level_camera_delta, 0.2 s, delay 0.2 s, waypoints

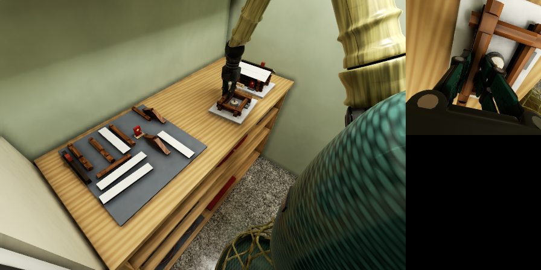R 150 559 846, 0 100 0, 84 0 -55, 19. Base. Camera 639, 2 73 69, 100 -3 0

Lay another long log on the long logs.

R500513501500498499492 B500500500
